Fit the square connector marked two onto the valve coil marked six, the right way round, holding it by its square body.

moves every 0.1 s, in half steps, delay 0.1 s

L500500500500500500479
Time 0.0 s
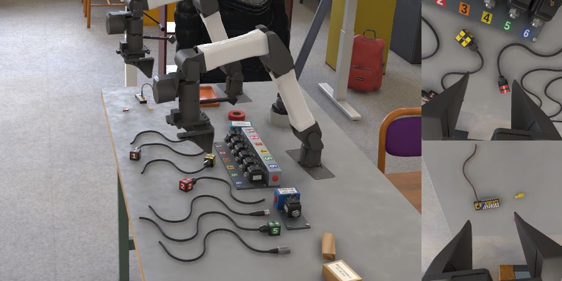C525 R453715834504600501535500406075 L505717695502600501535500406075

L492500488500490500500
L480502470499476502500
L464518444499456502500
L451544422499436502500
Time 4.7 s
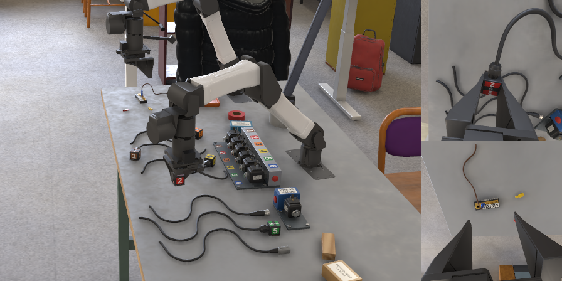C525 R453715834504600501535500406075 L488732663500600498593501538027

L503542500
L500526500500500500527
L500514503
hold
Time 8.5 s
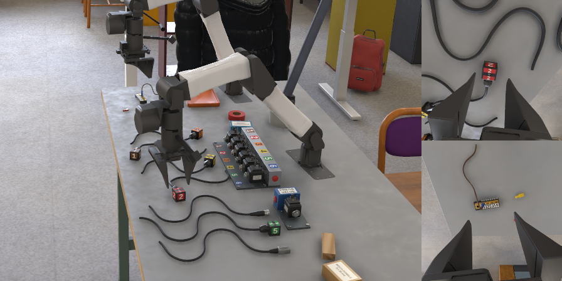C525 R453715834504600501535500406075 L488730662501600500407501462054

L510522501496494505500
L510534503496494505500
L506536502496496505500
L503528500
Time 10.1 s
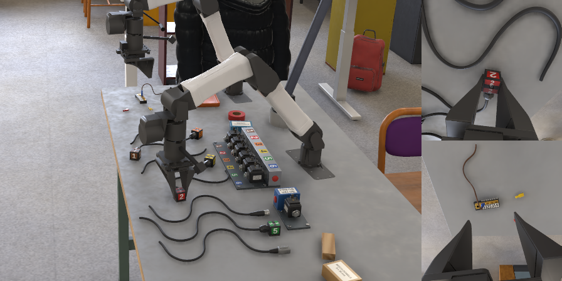C525 R453715834504600501535500406075 L490738662498600498409497458027

L497422500
L497392500
L501376498495498506500
L509380502494492510500
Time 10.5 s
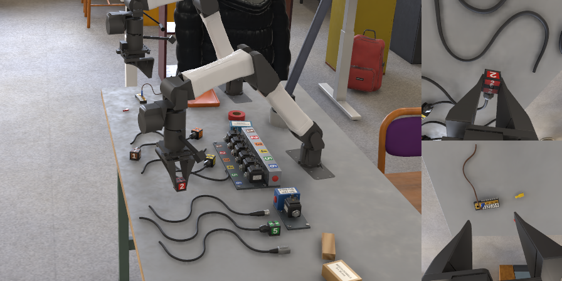C525 R453715834504600501535500406075 L490724662498600498409498459027

L537412515498474506500
L562442531502456501500
L586468544504440498500
L599482549505430497500
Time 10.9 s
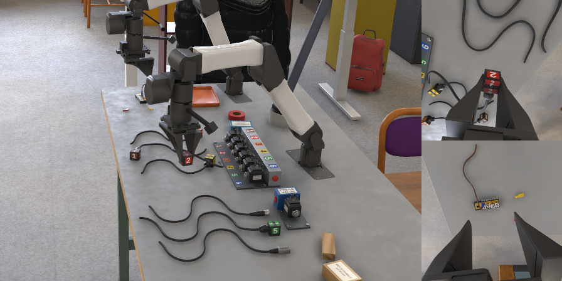C525 R453715834504600501535500406075 L497710665496600497419495442027

L604490551506424500500
L605494552504422501500
L607498550500422503500
L605500552500424503500
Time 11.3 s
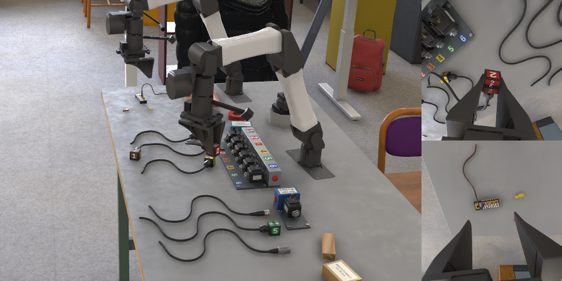C525 R453715834504600501535500406075 L517709675498600499456498410027

L605502552500424503500
L605504552500424503500
L591516545500434503500
L571528536500448503500
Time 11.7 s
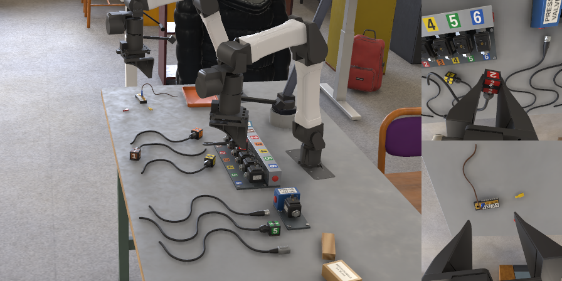C525 R453715834504600501535500406075 L536709684498600498503498400027

L543540520500468503500
L521542510
L506528502
L502512501
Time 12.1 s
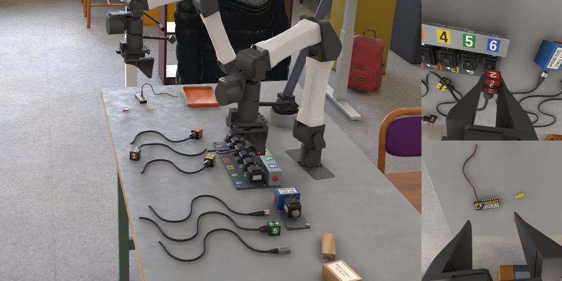C525 R453715834504600501535500406075 L544716688497600498521498402027

hold
hold
hold
L495506503500496500500
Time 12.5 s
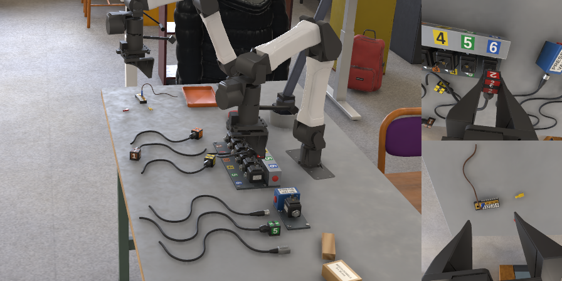C525 R453715834504600501535500406075 L544717688497600498521498402027

L488512505500492500500
L491514505
L495514503
hold
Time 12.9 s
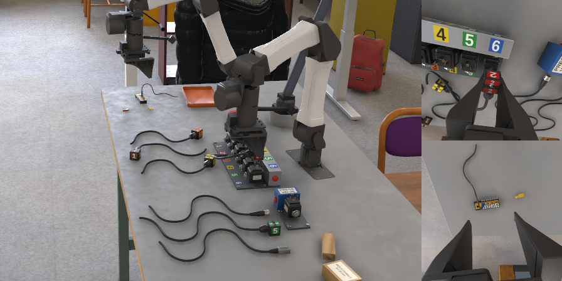C525 R453715834504600501535500406075 L542719688497600497524498403027

hold
hold
hold
hold
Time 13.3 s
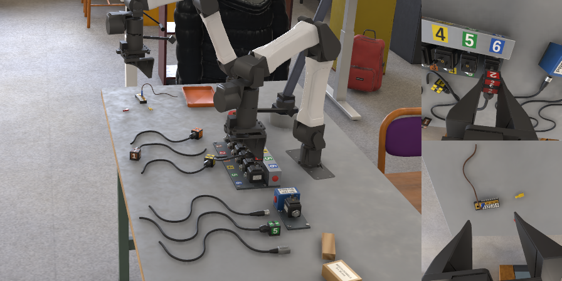C525 R453715834504600501535500406075 L542720688497600498524498403027

hold
hold
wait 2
L499510502
L497514500501502498500
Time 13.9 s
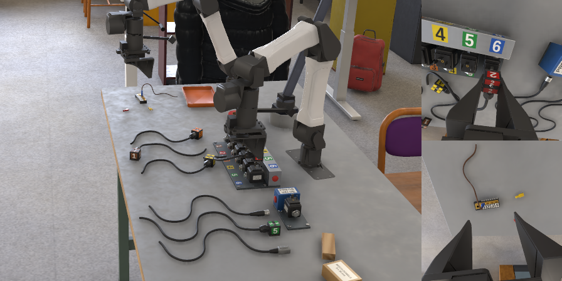C525 R453715834504600501535500406075 L542720688497600498524498403027

L499516502
L499514502
L499514502
L500512500
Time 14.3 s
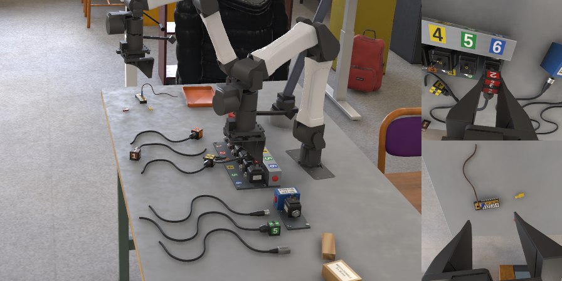C525 R453715834504600501535500406075 L542722688498600498524499403027

L500512500
L499512502
L499512502
hold
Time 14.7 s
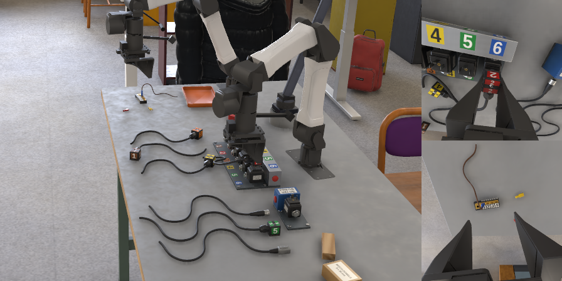C525 R453715834504600501535500406075 L542723688498600498524499403027

hold
L500520500
L499530502501500498500
L497540500
L498548499504500495500
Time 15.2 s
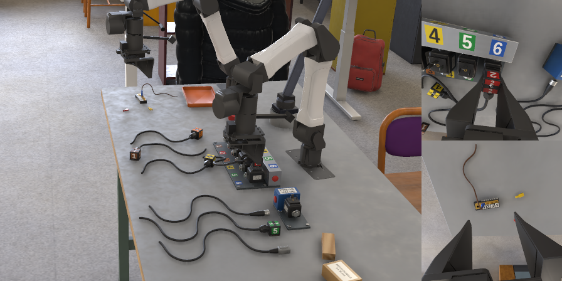C525 R453715834504600501535500406075 L542724688498600498524498403027

L497558500
L499568502505500494500
L500572500505500494500
L497566500
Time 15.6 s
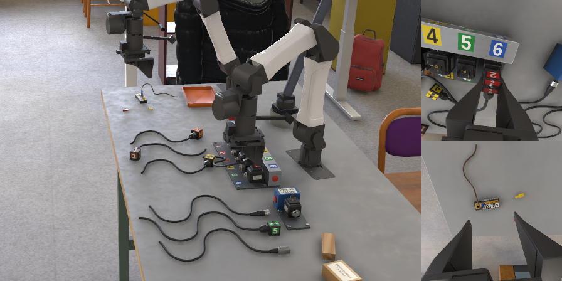C525 R453715834504600501535500406075 L542726688498600498524499403028

L497566500505500494500
L497560500
L497542500503500497500
L499522502501502498500
L499508502501500498500
L497494500500500500500
L497492500
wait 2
L496496499499500502519
L497498500
L497500500
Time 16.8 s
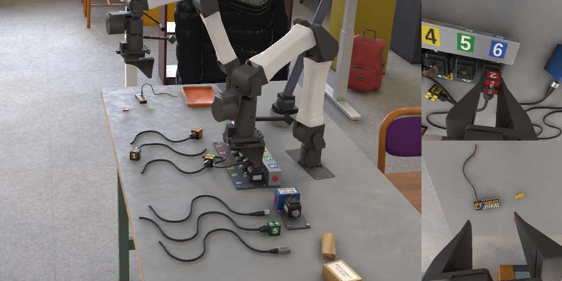C525 R453715834504600501535500406075 L542726688498600498523498403043

L500496500
L500484500500500500500
L499464502
L497432500
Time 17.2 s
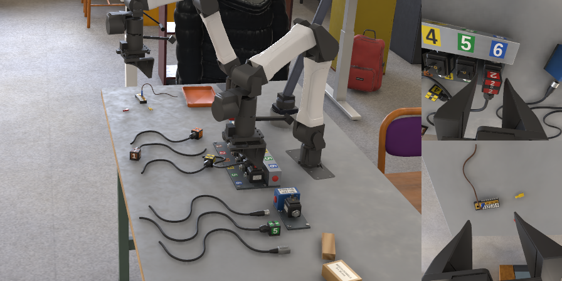C525 R453715834504600501535500406075 L542724689499600498523498403046

L498406499
L499402502
L502418501
L503448503
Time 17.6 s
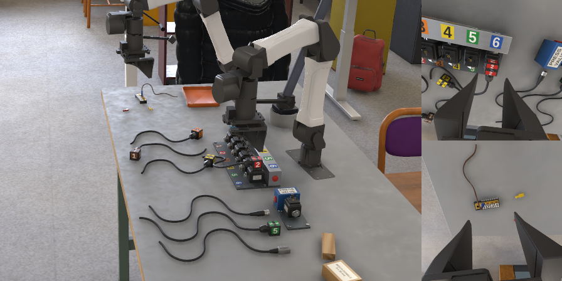C525 R453715834504600501535500406075 L542709688498600498523498403046

hold
hold
hold
hold
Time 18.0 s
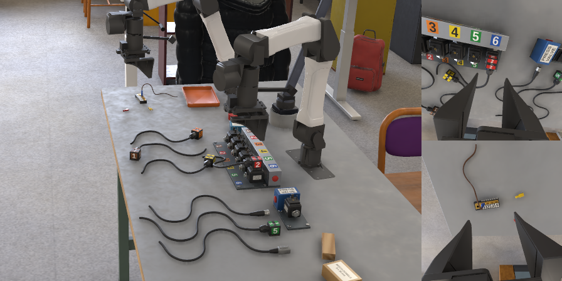C525 R453715834504600501535500406075 L542705689499600498523498403046

hold
hold
hold
hold
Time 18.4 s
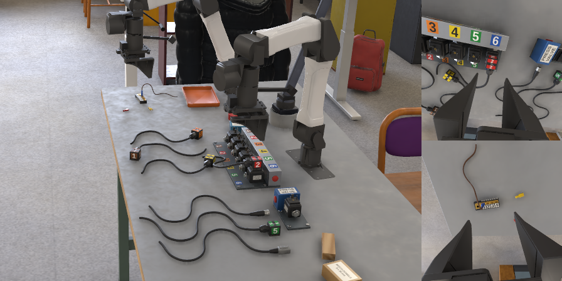C525 R453715834504600501535500406075 L542705689499600498523498403046

hold
hold
hold
hold
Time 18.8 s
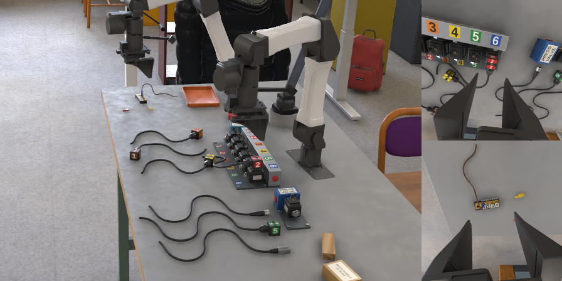C525 R453715834504600501535500406075 L542705689499600498523498403046

done
